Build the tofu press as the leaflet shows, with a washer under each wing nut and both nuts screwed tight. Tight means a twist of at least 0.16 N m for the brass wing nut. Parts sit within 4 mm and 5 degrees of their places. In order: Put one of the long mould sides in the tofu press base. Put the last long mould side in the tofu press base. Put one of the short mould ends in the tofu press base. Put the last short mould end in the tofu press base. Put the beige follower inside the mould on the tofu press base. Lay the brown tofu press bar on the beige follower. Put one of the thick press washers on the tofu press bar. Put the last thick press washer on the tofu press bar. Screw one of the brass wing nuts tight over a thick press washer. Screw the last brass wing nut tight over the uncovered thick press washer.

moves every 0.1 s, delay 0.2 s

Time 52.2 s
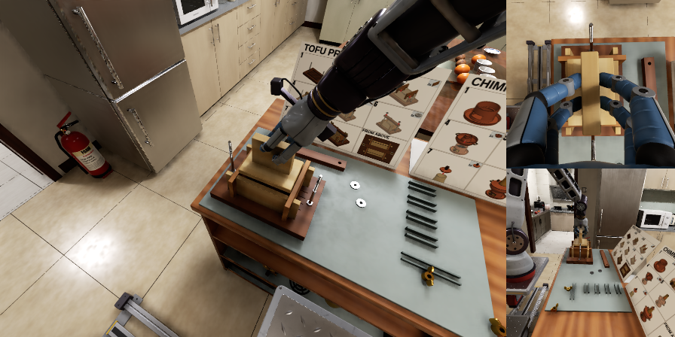C551 R513588335456587522545500589015t519484646i518516646m482516646r482484646e551471250

hold
R501502501
R501505501
R500507501500501500500
R500508501
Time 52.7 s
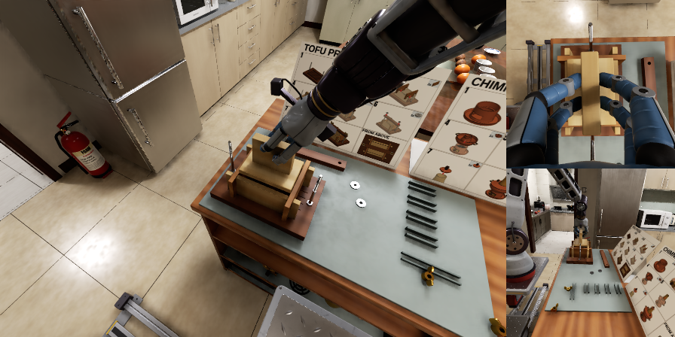C551 R514589335456587522545500589015t519484646i518516646m482516646r482484646e551472251

R500509500
R501512500
R500517499
R500523500
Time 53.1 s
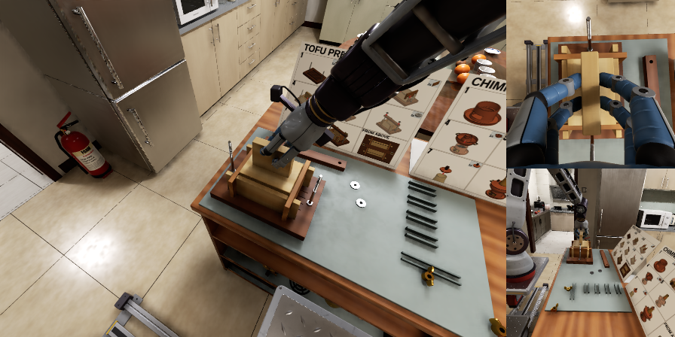C551 R514592336456587522546500589015t519484646i518516646m482516646r482484646e550472253

R500525500
R501526500
R500523499
R500518499
